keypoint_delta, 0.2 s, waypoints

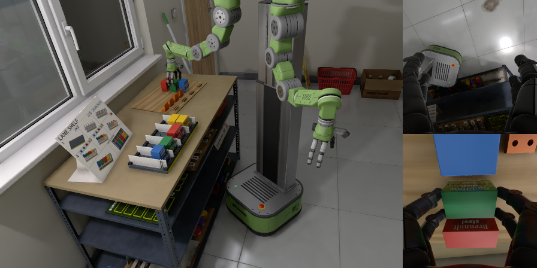R -287 882 2016, -1 100 0, -44 0 -90, 74, tips 19 -46 147, 18 45 147, -18 45 147, -18 -45 147. L 417 813 979, 0 100 0, -63 0 -78, 126, tips 18 74 147, 18 -74 147, -18 -74 147, -18 74 147. Base. Camera 957, -6 56 83, 99 10 0

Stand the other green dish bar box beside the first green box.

R500501500493500485507500515t500516498i500478497m500477497r500523497 L500500500500500500500500500 B500500500
